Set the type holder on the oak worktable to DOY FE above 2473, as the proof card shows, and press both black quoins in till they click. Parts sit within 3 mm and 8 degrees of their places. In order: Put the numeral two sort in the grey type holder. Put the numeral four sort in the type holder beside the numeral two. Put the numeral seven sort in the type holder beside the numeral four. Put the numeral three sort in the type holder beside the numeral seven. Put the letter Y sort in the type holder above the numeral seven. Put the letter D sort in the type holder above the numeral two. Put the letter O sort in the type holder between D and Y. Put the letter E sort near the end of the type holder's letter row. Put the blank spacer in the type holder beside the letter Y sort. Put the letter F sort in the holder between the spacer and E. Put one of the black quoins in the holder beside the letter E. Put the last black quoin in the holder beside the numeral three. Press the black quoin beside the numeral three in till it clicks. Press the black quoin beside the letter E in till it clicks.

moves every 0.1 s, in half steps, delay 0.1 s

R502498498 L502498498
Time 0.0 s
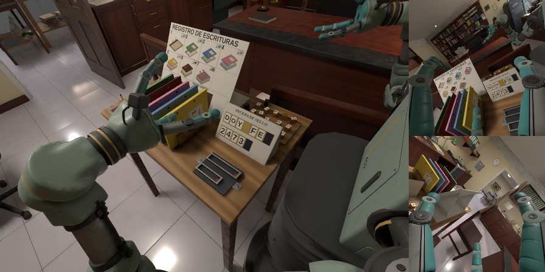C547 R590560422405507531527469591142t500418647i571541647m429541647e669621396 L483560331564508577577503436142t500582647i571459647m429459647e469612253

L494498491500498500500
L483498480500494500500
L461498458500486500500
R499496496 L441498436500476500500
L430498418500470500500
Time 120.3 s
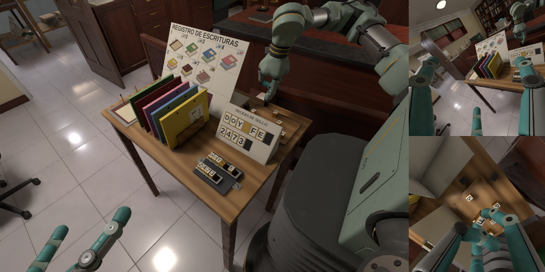C547 R545606397484598507594518472027t500529602i516509648m485509648e614559426 L448560274507507599600503493142t500582647i571459647m429459647e483612203

R441434394550378521500
R433456385550378508500
R428476380548378498500
R426500378542378483500
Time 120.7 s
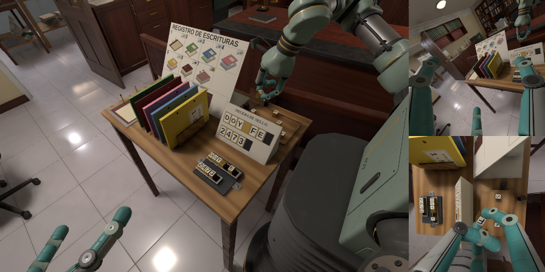C547 R533595379465593515584524548027t500529602i516509648m485510648e597548421 L448560274507507599600503493142t500582647i571459647m429459647e483612203

R427518382534378472500
R432538387523378464500
R435554395514376459500
R441572406504374461500
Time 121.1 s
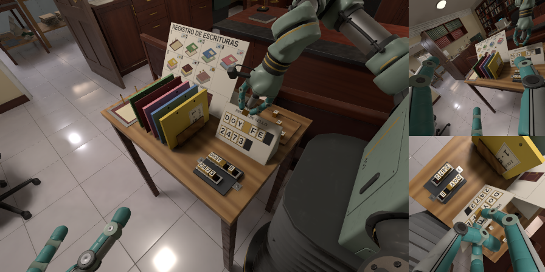C547 R520599358472596510531500595027t500529602i516509648m485510648e573543409 L448560274507507599600503493142t500582647i571459647m429459647e483612203

R444586416499374466500
R454598428494378475500
R462600439494384485500
R477584457495408495500
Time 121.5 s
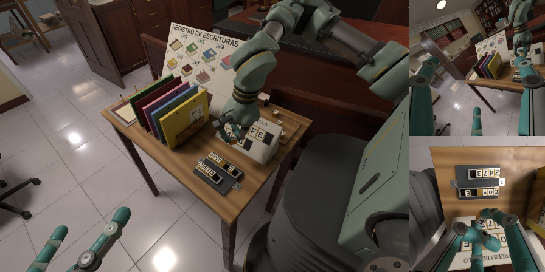C547 R511615343491599495458500591027t500529602i516509648m485510648e558552401 L448560274507507599600503493142t500582647i571459647m429459647e483612203

R486558476498436500500
R496530490498466502500
hold
hold
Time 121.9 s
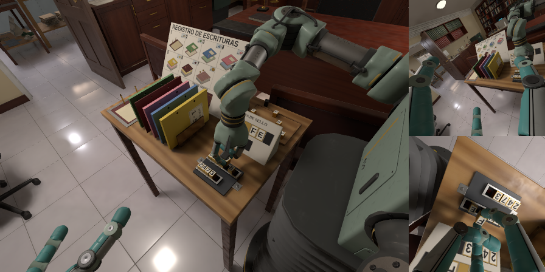C547 R508625338495599491428503569027t500529602i516509648m485510648e554557399 L448560274507507599600503493142t500582647i571459647m429459647e483612203

hold
hold
hold
R504504499498502498500
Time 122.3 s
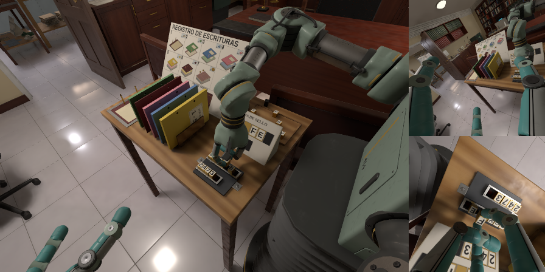C547 R508626338495599491427503569027t500529602i516509648m485510648e554557399 L448560274507507599600503493142t500582647i571459647m429459647e483612203

R506512499494504499500
R506516501490504502500
R506516501490502504500
R504512501
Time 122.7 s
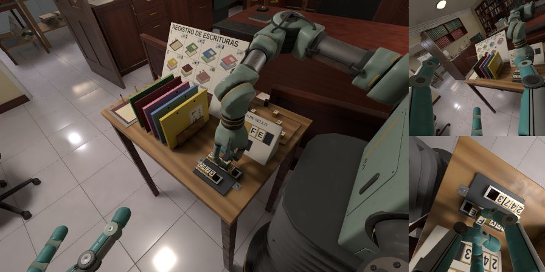C547 R509628338494599486428506570027t500529602i516509648m485510648e555560401 L448560274507507599600503493142t500582647i571459647m429459647e483612203

R504510501
R504506501
R504504501
R502504502505500495500
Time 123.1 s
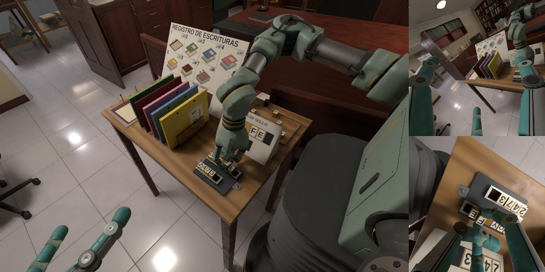C547 R509630338494599485428506570027t500529602i516509648m485510648e556562402 L448560274507507599600503493142t500582647i571459647m429459647e483612203

R498506498511500490500
R495508497518500485500
R495508495520500485500
R497504496514500488500
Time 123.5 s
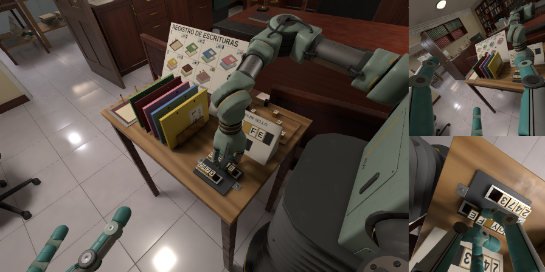C547 R508632338501600494429505570028t500529602i516509648m485510648e551560396 L448560274507507599600503493142t500582647i571459647m429459647e483612203

R500500498
hold
hold
hold
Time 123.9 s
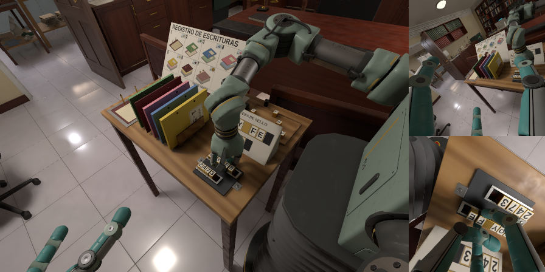C547 R508632338504600496429505570028t500529602i516509648m485510648e549559394 L448560274507507599600503493142t500582647i571459647m429459647e483612203

Ri504502500m497502499
Ri503502499
hold
Ri503502500m496502500
Ri502501501m497502501
